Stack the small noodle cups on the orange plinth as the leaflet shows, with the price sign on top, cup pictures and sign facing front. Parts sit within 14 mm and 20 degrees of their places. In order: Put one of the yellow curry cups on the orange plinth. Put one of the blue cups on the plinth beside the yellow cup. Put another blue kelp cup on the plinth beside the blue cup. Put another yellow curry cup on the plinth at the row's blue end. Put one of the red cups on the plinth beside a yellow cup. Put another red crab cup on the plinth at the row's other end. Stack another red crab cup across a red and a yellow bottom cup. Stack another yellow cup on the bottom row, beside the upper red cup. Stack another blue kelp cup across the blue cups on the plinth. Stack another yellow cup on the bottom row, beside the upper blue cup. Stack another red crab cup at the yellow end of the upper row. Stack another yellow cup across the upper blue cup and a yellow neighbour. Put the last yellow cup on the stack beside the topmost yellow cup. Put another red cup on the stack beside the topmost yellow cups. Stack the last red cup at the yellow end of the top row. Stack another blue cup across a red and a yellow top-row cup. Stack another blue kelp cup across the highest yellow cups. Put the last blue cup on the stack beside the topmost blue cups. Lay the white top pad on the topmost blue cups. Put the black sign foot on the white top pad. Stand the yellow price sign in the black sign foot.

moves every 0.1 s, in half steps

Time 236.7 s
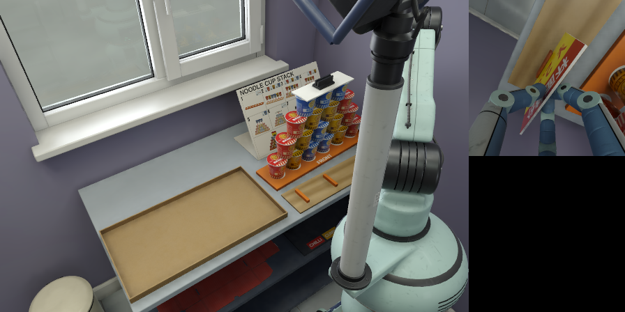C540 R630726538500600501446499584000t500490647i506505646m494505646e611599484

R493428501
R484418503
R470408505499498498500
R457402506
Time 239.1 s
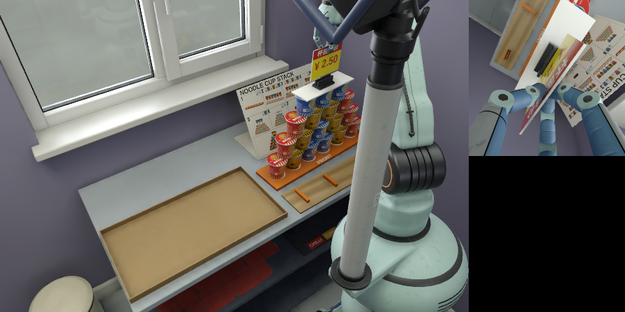C540 R570640547503600496441505581000t500490647i506505646m494505646e580574463

R501506502
R501512502500502497500
R501514502
R500514500
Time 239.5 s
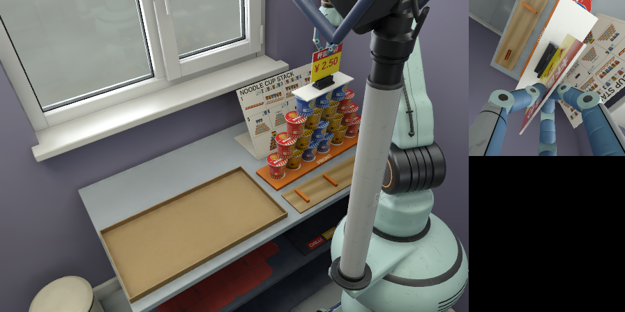C540 R570642547504600496442505581000t500490647i506505646m494505646e580574464

R500514500
R500514500
hold
hold
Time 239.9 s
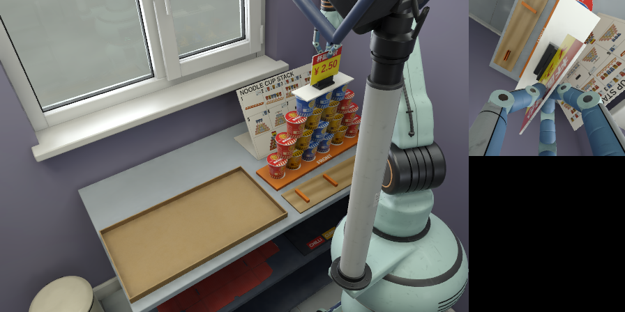C540 R570644547504600496442505581000t500490647i506505646m494505646e580574464

hold
R500506500502500499500
R500512500
R500514500
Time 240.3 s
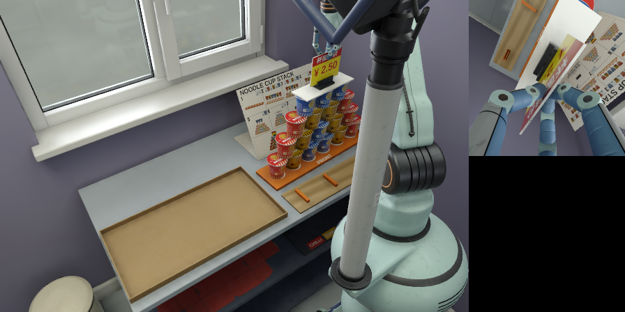C540 R570646547505600497442505581000t500490647i506505646m494505646e580574464

R500512500
R500510500
R500506500
hold
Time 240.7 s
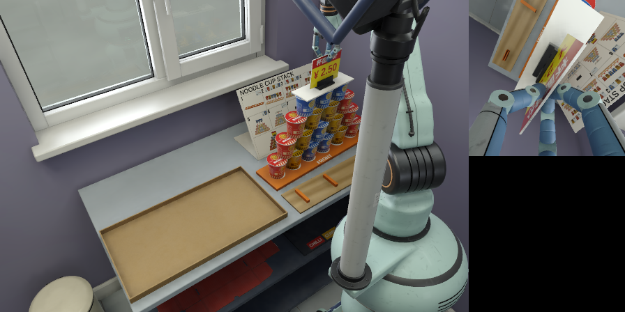C540 R570648547505600497442505581002t500490647i507505646m494505647e580574464

hold
Rt500505498i494496497m506496497
Rt500500501i499500500m501500500
Rt500498500i502501500m498501500
R500502500t500496499i504502499m496502499
Rt500490499i509505500m490505500
Rt500479498i517509500m481510500
Rt500484500i516508501
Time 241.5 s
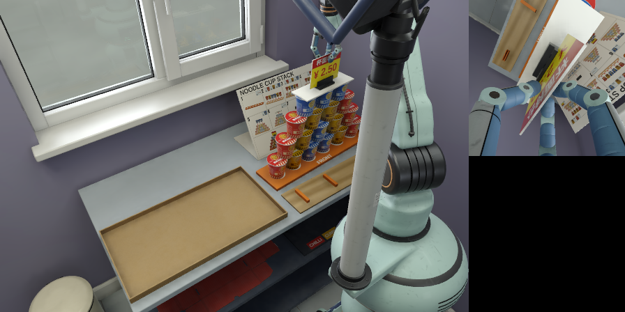C540 R570648547505600497442505581021t500479647i514509646m486509646e580575464

Rm488506500
Rm495502500
hold
R500488500
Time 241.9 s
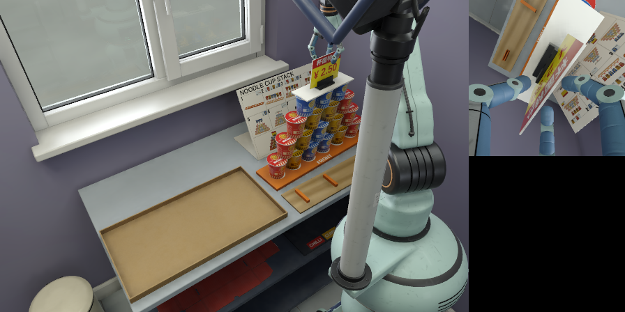C540 R570648547505600497442505581044t500469647i525515647m474515647e580575464

R500464500t500501500
R499450496
R501448489
R505456472
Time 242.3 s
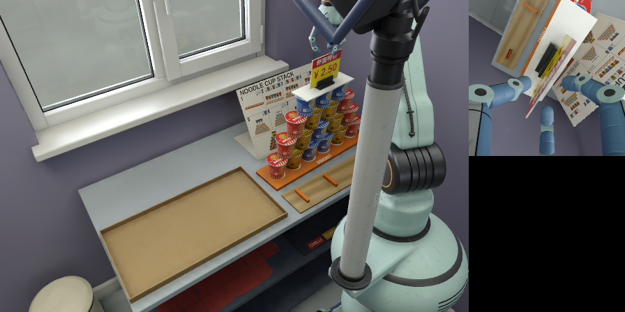C540 R570638546505600497442505581043t500470647i526515647m474515647e580573462

R507468451
R510480433
R511486421
R512492417
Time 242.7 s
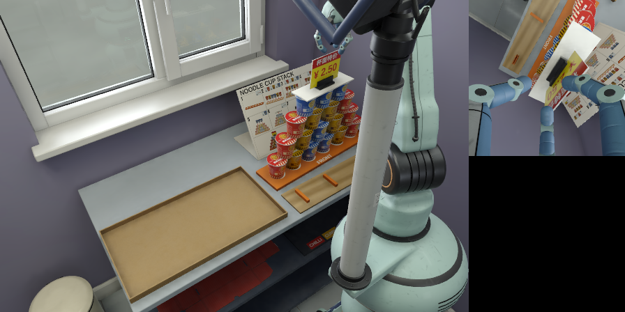C540 R572633533505600497442505581043t500470647i526515647m474515647e582565448

R512494417
R510496430
R506498447
R505498466
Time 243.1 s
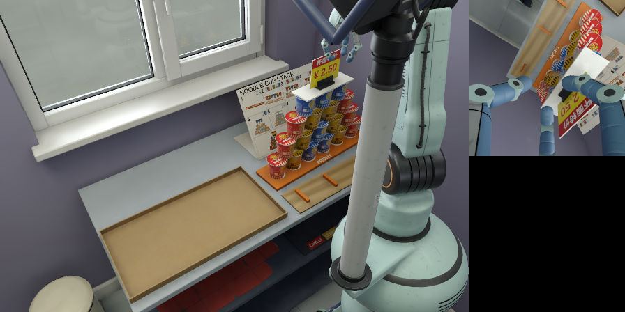C540 R575632517505600498442505582043t500470647i526515647m474515647e584559433

R502498487
R500500497
hold
hold
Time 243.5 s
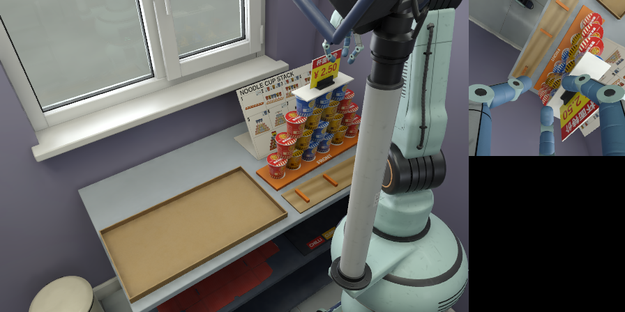C540 R575632515505600497442505581043t500470647i526515647m474515647e584559431

hold
hold
hold
hold
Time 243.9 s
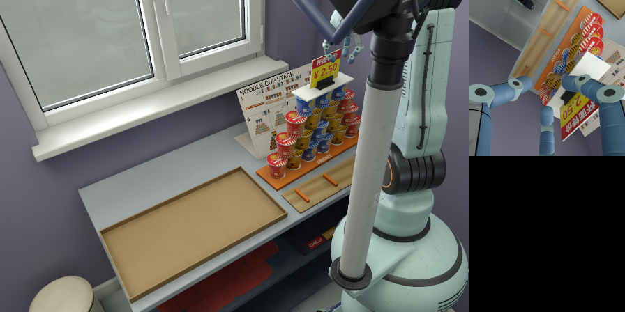C540 R575632515505600497442505581043t500470647i526515647m474515647e584559432

hold
hold
hold
hold
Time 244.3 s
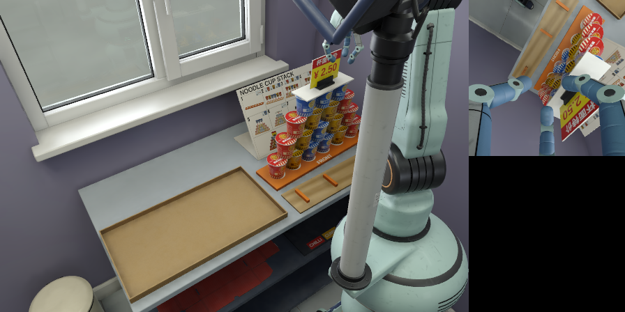C540 R575632515505600497442505581043t500470647i526515647m474515647e584559432

done
